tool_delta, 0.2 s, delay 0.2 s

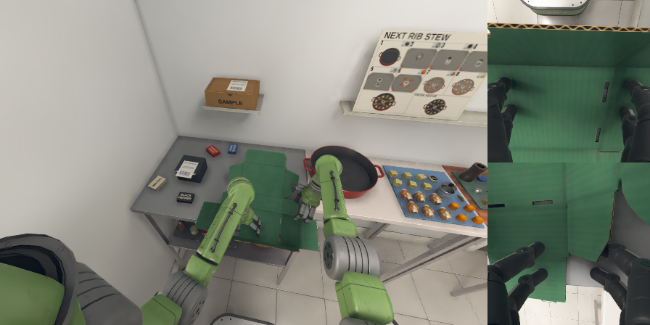R 239 729 408, -22 96 -15, 18 19 96, 53, tips 19 -35 146, 18 34 146, -18 35 146, -18 -35 147. L -10 742 350, 0 100 1, -98 0 19, 126, tips 19 74 146, 18 -75 146, -18 -74 146, -18 74 147. Base. Camera 756, 0 72 69, 100 0 0

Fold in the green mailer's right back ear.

R510448513486500498501t500500500i500500500m500500500r500500499 L502501512500501499492t500497501i500504502m500509503r500492502 B500500500
